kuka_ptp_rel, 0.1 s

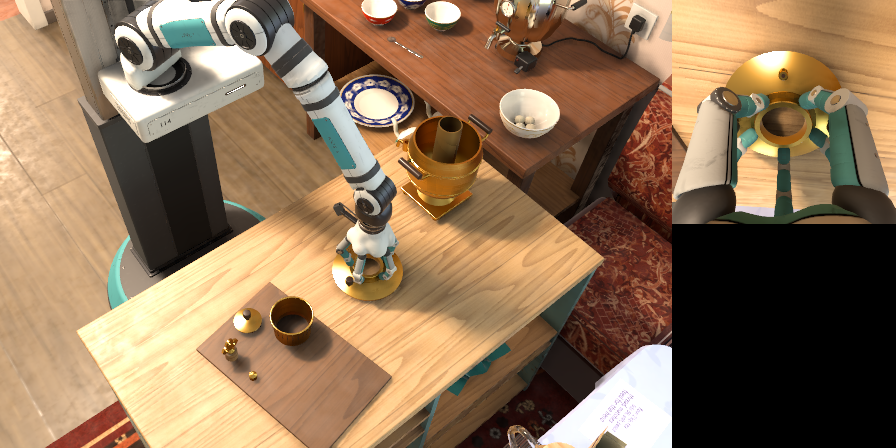R joints -19 55 90 0 35 -26, 599 184 36, 1 0 -100, 71 71 1, 68, tips 0 -41 147, 40 -13 147, 25 34 148, -26 35 148, -42 -14 147. Torso joints 711. Base. Camera 1251 -443 1373, -47 38 -80, 61 79 2

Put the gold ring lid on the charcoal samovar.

PTP_REL {A1 0.00, A2 -0.60, A3 0.31, A4 0.00, A5 0.28, A6 0.00}
GRIP(53.3)
